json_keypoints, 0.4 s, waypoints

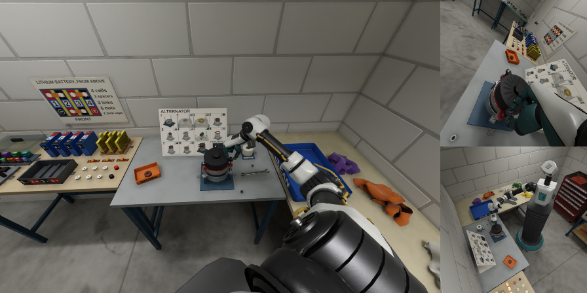R 460 -427 182, -1 -1 -100, 77 64 -1, 7, tips 15 30 125, 16 62 126, 6 43 70, -10 40 63, -21 39 57. Base. Head -37 41. Camera 58 -57 733, 60 -45 -66, -60 -80 0
{"arm": {"points": [460.9, -426.3, 302.3, 449.2, -435.9, 182.5, 470.3, -418.4, 182.1], "thumb": [15.5, 30.3, 124.9], "index": [15.6, 62.4, 125.5], "middle": [6.0, 43.0, 69.9], "ring": [-9.6, 39.9, 62.5], "little": [-21.4, 39.4, 56.7]}, "base": [0.0, 0.0, 0.000], "head": [-0.647, 0.722]}

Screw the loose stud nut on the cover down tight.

{"arm": {"points": [462.5, -425.3, 302.0, 457.5, -434.3, 182.1, 466.3, -416.4, 182.0], "thumb": [15.3, 34.4, 124.4], "index": [15.6, 56.9, 125.6], "middle": [6.0, 43.2, 74.5], "ring": [-9.6, 39.7, 66.4], "little": [-21.2, 39.5, 58.6]}, "base": [-0.1, -0.2, 0.000]}
